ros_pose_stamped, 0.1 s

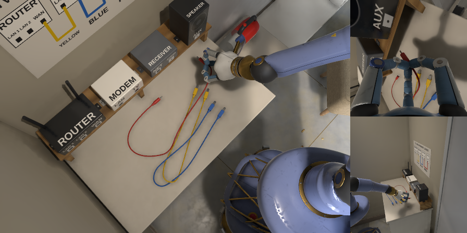R 555 -184 89, 68 -9 -72, -69 25 -68, 1, tips 0 -7 130, 9 4 132, -9 4 132. Camera 408 256 996, 15 -24 -96, -86 -51 -1
pose: {position: {x: 0.5550, y: -0.1837, z: 0.0887}, orientation: {x: -0.555, y: 0.744, z: -0.260, w: 0.265}}
gripper: {position: 0.0013}
thumb: {thumb_x: 0.0000, thumb_y: -0.0065, thumb_z: 0.1297}
index: {index_x: 0.0088, index_y: 0.0040, index_z: 0.1321}
middle: {middle_x: -0.0091, middle_y: 0.0036, middle_z: 0.1321}

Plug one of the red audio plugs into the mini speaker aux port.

pose: {position: {x: 0.5656, y: -0.2239, z: 0.0975}, orientation: {x: -0.553, y: 0.716, z: -0.327, w: 0.271}}
gripper: {position: 0.0000}
thumb: {thumb_x: 0.0000, thumb_y: -0.0026, thumb_z: 0.1275}
index: {index_x: -0.0022, index_y: -0.0010, index_z: 0.1238}
middle: {middle_x: 0.0018, middle_y: -0.0013, middle_z: 0.1238}
